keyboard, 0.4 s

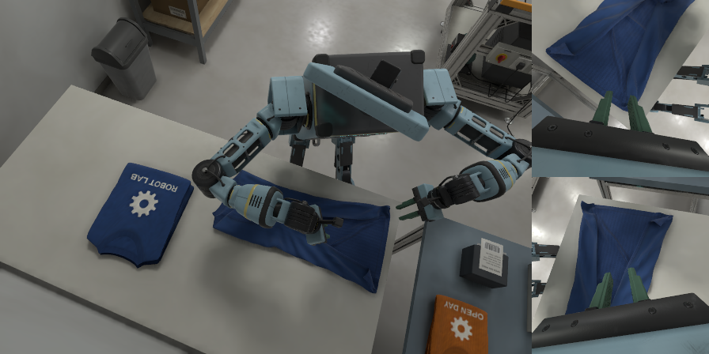R 230 992 273, 52 86 6, 11 0 -99, 28. L 503 1000 342, -47 88 -4, -10 -1 99, 28. Base. Camera 1159, 3 91 42, 100 -4 0

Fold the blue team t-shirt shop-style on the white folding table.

B 10 20 3.5
